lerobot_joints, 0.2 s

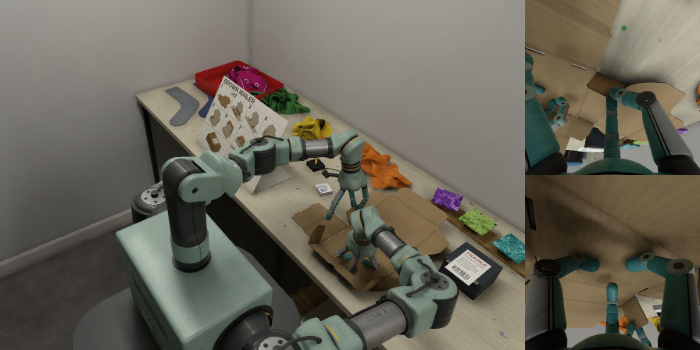R joints 85 13 -101 85 -130 75 146, 595 16 8, 29 17 -94, -3 99 17, 40, tips 0 -28 132, 25 13 133, -25 14 133. L joints 84 18 -80 48 -123 96 55, 696 144 70, 12 -20 -97, 57 81 -10, 66, tips 0 3 145, 93 -54 131, -10 -7 147. Torso joints 331. Base. Camera -149 -433 984, 48 61 -63, 80 -60 3
{"right_j1.pos": 85.0, "right_j2.pos": 13.5, "right_j3.pos": -100.7, "right_j4.pos": 84.8, "right_j5.pos": -130.2, "right_j6.pos": 74.9, "right_j7.pos": 146.1, "right_grip.pos": 28, "right_thumb_x.pos": 0.0, "right_thumb_y.pos": -28.3, "right_thumb_z.pos": 132.5, "right_index_x.pos": 24.6, "right_index_y.pos": 13.5, "right_index_z.pos": 132.5, "right_middle_x.pos": -24.6, "right_middle_y.pos": 13.9, "right_middle_z.pos": 132.6, "left_j1.pos": 83.9, "left_j2.pos": 17.8, "left_j3.pos": -79.6, "left_j4.pos": 47.6, "left_j5.pos": -122.7, "left_j6.pos": 96.0, "left_j7.pos": 55.0, "left_grip.pos": 46, "left_thumb_x.pos": 0.0, "left_thumb_y.pos": 3.4, "left_thumb_z.pos": 144.5, "left_index_x.pos": 92.9, "left_index_y.pos": -53.6, "left_index_z.pos": 131.1, "left_middle_x.pos": -9.6, "left_middle_y.pos": -7.0, "left_middle_z.pos": 147.2, "t1.pos": 330.6, "forward.pos": 0.0, "left.pos": 0.0, "turn_left.pos": 0.0}

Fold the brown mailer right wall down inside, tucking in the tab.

{"right_j1.pos": 83.7, "right_j2.pos": 13.7, "right_j3.pos": -100.7, "right_j4.pos": 84.3, "right_j5.pos": -130.6, "right_j6.pos": 73.7, "right_j7.pos": 146.1, "right_grip.pos": 35, "right_thumb_x.pos": 0.0, "right_thumb_y.pos": -35.6, "right_thumb_z.pos": 137.5, "right_index_x.pos": 30.7, "right_index_y.pos": 15.6, "right_index_z.pos": 136.3, "right_middle_x.pos": -24.4, "right_middle_y.pos": 13.7, "right_middle_z.pos": 132.5, "left_j1.pos": 85.3, "left_j2.pos": 17.8, "left_j3.pos": -82.5, "left_j4.pos": 48.2, "left_j5.pos": -121.3, "left_j6.pos": 101.6, "left_j7.pos": 48.6, "left_grip.pos": 36, "left_thumb_x.pos": 0.0, "left_thumb_y.pos": -5.7, "left_thumb_z.pos": 139.3, "left_index_x.pos": 93.1, "left_index_y.pos": -53.9, "left_index_z.pos": 130.9, "left_middle_x.pos": 1.4, "left_middle_y.pos": 0.4, "left_middle_z.pos": 140.9, "t1.pos": 330.2, "forward.pos": 0.0, "left.pos": 0.0, "turn_left.pos": 0.0}
